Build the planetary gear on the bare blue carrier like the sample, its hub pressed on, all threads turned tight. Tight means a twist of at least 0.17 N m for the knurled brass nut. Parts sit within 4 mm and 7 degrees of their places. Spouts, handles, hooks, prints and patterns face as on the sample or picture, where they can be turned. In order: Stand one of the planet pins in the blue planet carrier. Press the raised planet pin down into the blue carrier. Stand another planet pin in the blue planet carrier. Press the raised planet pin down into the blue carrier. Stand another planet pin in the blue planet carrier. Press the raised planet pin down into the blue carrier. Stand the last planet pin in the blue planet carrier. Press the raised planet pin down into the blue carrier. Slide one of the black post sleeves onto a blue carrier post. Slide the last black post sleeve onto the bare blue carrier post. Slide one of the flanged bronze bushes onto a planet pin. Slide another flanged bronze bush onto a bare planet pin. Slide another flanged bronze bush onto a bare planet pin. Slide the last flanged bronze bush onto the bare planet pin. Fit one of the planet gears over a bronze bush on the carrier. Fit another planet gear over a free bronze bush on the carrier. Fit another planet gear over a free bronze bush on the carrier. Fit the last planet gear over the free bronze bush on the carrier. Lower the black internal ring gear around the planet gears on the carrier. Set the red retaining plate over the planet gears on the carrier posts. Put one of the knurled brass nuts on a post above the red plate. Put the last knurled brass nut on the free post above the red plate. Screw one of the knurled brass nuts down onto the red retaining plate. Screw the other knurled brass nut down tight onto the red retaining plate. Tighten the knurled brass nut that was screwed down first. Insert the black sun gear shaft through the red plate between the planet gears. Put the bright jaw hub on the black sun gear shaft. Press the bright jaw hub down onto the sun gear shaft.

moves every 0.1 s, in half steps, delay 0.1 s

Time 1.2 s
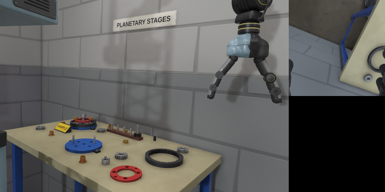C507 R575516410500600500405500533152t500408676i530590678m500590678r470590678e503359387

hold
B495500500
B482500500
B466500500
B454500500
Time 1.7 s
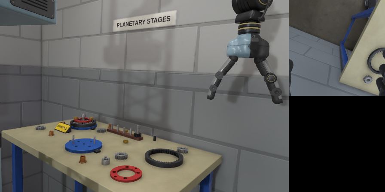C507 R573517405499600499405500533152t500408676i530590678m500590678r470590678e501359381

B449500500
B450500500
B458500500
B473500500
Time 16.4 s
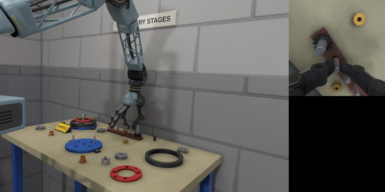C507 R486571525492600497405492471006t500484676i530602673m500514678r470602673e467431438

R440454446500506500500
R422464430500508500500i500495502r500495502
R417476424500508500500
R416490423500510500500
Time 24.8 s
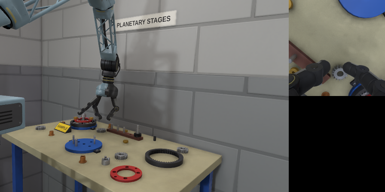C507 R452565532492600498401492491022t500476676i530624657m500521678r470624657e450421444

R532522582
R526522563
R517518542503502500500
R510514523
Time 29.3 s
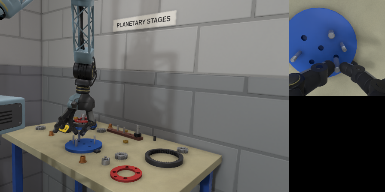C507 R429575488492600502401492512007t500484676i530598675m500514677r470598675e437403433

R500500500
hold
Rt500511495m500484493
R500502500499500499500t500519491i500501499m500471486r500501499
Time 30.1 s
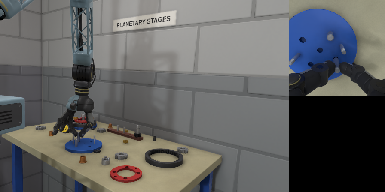C507 R429576488494600500401494513004t500486675i530597675m500513677r470597675e436403435

R500508500i500498501r500498501
R500508500
hold
hold
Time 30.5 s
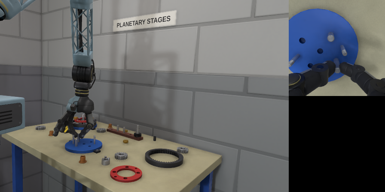C507 R429577488494600500401494513005t500486675i530595676m500514677r470595676e436404436

R500502500t500520490i500499500m500469484r500499500
Rt500507497i500499500m500489496r500499500
R500500500t500499500i500501500m500499500r500501500
R500496500i500501500m500501500r500501500
R500486500t500499500
R500476500
R500470500t500499499m500500499
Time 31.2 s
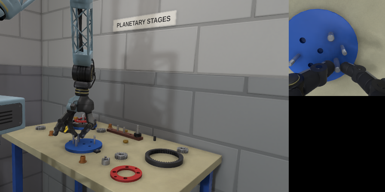C507 R429575488494600500401494513009t500484675i530596676m500516678r470596676e435402434

R500472500
R501482499t500497500i500514492m500501500r500514492
R501494499t500497501i500519489m500502501r500519489
Rt500497501i500522486r500522486
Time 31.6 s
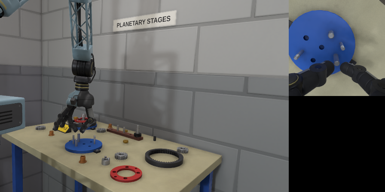C507 R429570488494600500401494513011t500482675i530603672m500516677r470603672e435400431

Ri500515489r500515489
Rt500500501i500511491m500499501r500511491
Rt500504500m500496500
R499502501m500495500
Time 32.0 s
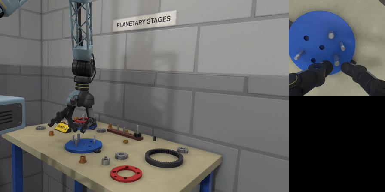C507 R429570488494600500401494513013t500481676i530622659m500517678r470622659e435400431

Rt500505500m500494500
R500502500t500504500m500495500
R500502500501500499500t500504500m500495500
R500504500t500505500m500495500
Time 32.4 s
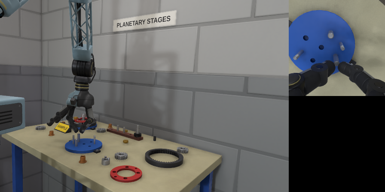C507 R429571488494600500401494513001t500486676i530624657m500511678r470624657e434400431

hold
R501504499t500502499i500500501m500496498r500500501
R500508500t500503498i500495504m500493497r500495504
R497514500i500493506r500493506
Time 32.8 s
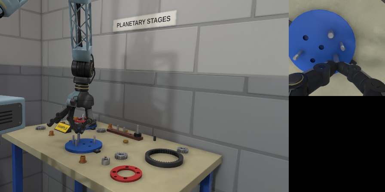C507 R429572488494600501401494513000t500488676i530625657m500508678r470625657e434401432

R499518501t500504499i500495504
R500520500t500505499m500493498
R501524499t500506498i500502498m500492497r500502498
R500524500i500502499r500502498
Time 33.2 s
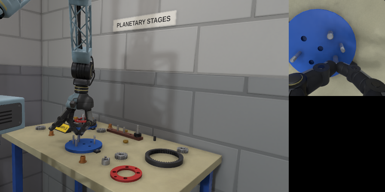C507 R428574488494600501401494513000t500488676i530614666m500507677r470614666e435402434

R500524500r500502498
R500524500i500502498
R500524500r500504497
Ri500498501
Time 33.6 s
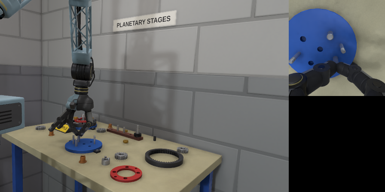C507 R428575488494600501401494513000t500489675i530615665m500507676r470610669e435402435

Ri500495503m500492499
hold
Ri500495503
R500526500
R500528500
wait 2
R500516500
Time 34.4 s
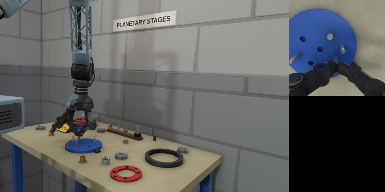C507 R428575488494600502401494513000t500489675i530608669m500507676r470612668e435402435

R501498499t500504499m500494499r500502498
R500464500t500501500m500498500r500501499
R505432506t500499500i500502499m500501499r500502498e484464453
R525428534t500495500i500509494m500505500r500507495
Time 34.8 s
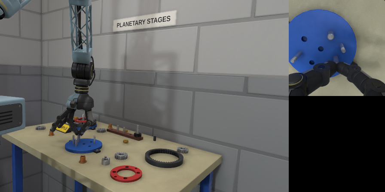C507 R428570489494600501401494513000t500488676i530608669m500508678r470609669e433398429

R547450563t500492500i500512492m500509500r500506496
R564478585t500489500i500511491m500512500r500512490
R570494591499500501500i500507494m500509500r500510492
R568504592i500503497r500508493
